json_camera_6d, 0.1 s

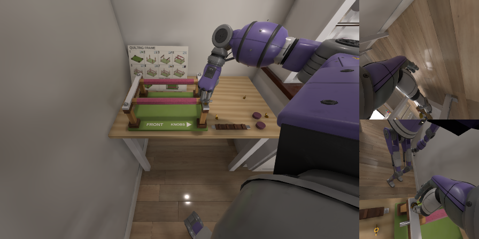R 128 -97 537, 9 52 85, -56 74 -39, 17, tips 15 30 125, 24 63 125, 6 63 125, -10 41 66. L -11 885 353, 92 31 25, 33 -94 -4, 96, tips 15 12 123, 21 -106 124, 4 -106 125, -13 -107 122. Base. Head -40 50. Camera 1325, 0 -65 -76
{"right": {"position": [0.128, -0.097, 0.537], "rotation": [0.826, 0.437, -0.355, -0.556, 0.735, -0.388], "gripper": 0.017, "thumb": [0.015, 0.030, 0.125], "index": [0.024, 0.063, 0.125], "middle": [0.006, 0.063, 0.125], "ring": [-0.010, 0.041, 0.066]}, "left": {"position": [-0.011, 0.885, 0.353], "rotation": [-0.226, -0.125, 0.966, 0.332, -0.942, -0.044], "gripper": 0.096, "thumb": [0.015, 0.012, 0.123], "index": [0.021, -0.106, 0.124], "middle": [0.004, -0.106, 0.125], "ring": [-0.013, -0.107, 0.122]}, "base": [0.000, 0.000, 0.000], "head": [-0.700, 0.868]}

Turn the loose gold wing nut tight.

{"right": {"position": [0.129, -0.095, 0.543], "rotation": [0.990, 0.107, -0.097, -0.141, 0.862, -0.487], "gripper": 0.017, "thumb": [0.015, 0.030, 0.125], "index": [0.023, 0.062, 0.126], "middle": [0.006, 0.063, 0.125], "ring": [-0.010, 0.041, 0.066]}, "left": {"position": [-0.011, 0.885, 0.353], "rotation": [-0.225, -0.126, 0.966, 0.334, -0.941, -0.045], "gripper": 0.096, "thumb": [0.015, 0.012, 0.123], "index": [0.021, -0.106, 0.124], "middle": [0.004, -0.106, 0.125], "ring": [-0.013, -0.107, 0.122]}, "base": [0.000, 0.000, 0.000], "head": [-0.699, 0.868]}
